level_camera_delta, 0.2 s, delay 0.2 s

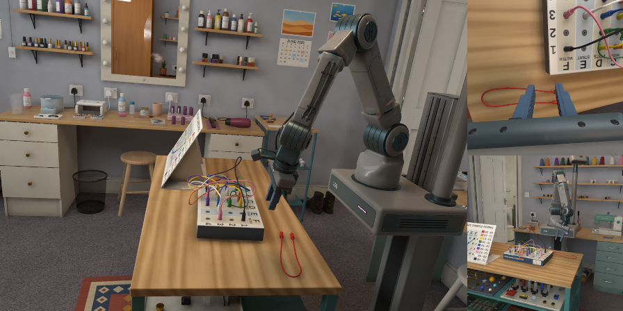R 151 433 994, -15 96 24, -12 -25 96, 31. Base. Camera 1393, 3 29 96, 100 -9 0

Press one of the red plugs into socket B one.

R523513504510456462507 B500500500
